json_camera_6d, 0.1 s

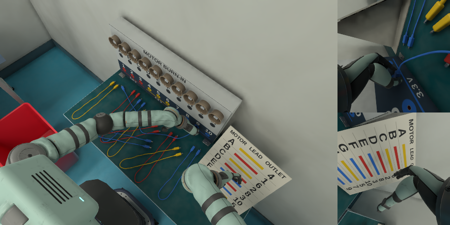R 207 271 758, 32 78 54, 78 -54 31, 81, tips 13 -10 103, 18 89 104, 3 90 105. L 130 82 1098, 34 -3 94, -77 -58 26, 10, tips 13 -24 104, 13 -56 105, 5 -38 54. Base. Camera 1075, 4 -45 -89
{"right": {"position": [0.207, 0.271, 0.758], "rotation": [-0.531, -0.324, 0.783, 0.782, -0.542, 0.307], "gripper": 0.081, "thumb": [0.013, -0.010, 0.103], "index": [0.018, 0.089, 0.104], "middle": [0.003, 0.090, 0.105]}, "left": {"position": [0.130, 0.082, 1.098], "rotation": [-0.542, 0.811, 0.222, -0.769, -0.585, 0.259], "gripper": 0.010, "thumb": [0.013, -0.024, 0.104], "index": [0.013, -0.056, 0.105], "middle": [0.005, -0.038, 0.054]}, "base": [0.000, 0.000, 0.000]}

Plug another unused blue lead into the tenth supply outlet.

{"right": {"position": [0.207, 0.271, 0.758], "rotation": [-0.531, -0.323, 0.784, 0.782, -0.542, 0.307], "gripper": 0.081, "thumb": [0.013, -0.010, 0.103], "index": [0.018, 0.089, 0.104], "middle": [0.003, 0.090, 0.105]}, "left": {"position": [0.130, 0.082, 1.098], "rotation": [-0.542, 0.810, 0.222, -0.769, -0.585, 0.259], "gripper": 0.013, "thumb": [0.013, -0.021, 0.104], "index": [0.012, -0.056, 0.105], "middle": [0.005, -0.037, 0.060]}, "base": [0.000, 0.000, 0.000]}
